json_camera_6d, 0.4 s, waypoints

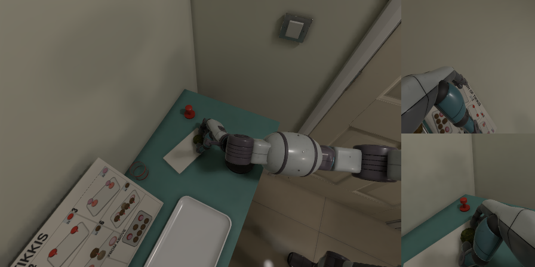R -8 23 858, -56 37 74, 11 -86 50, 31, tips 24 23 135, 24 93 137, 9 55 93. L -180 491 317, -18 -89 42, 98 -12 18, 119, tips 21 13 152, 30 -130 154, 6 -130 154. Base. Camera 767, -4 -51 -86
{"right": {"position": [-0.008, 0.023, 0.858], "rotation": [-0.818, -0.364, -0.445, 0.106, -0.857, 0.505], "gripper": 0.031, "thumb": [0.024, 0.023, 0.135], "index": [0.024, 0.093, 0.137], "middle": [0.009, 0.055, 0.093]}, "left": {"position": [-0.180, 0.491, 0.317], "rotation": [0.115, -0.441, -0.890, 0.976, -0.115, 0.183], "gripper": 0.119, "thumb": [0.021, 0.013, 0.152], "index": [0.030, -0.130, 0.154], "middle": [0.006, -0.130, 0.154]}, "base": [0.000, 0.000, 0.000]}

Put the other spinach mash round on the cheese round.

{"right": {"position": [-0.007, 0.026, 0.864], "rotation": [-0.817, -0.365, -0.446, 0.108, -0.857, 0.504], "gripper": 0.030, "thumb": [0.024, 0.024, 0.135], "index": [0.024, 0.093, 0.136], "middle": [0.009, 0.055, 0.093]}, "left": {"position": [-0.179, 0.491, 0.317], "rotation": [0.115, -0.441, -0.890, 0.976, -0.115, 0.183], "gripper": 0.119, "thumb": [0.021, 0.013, 0.152], "index": [0.030, -0.130, 0.154], "middle": [0.006, -0.130, 0.154]}, "base": [0.000, 0.000, 0.000]}
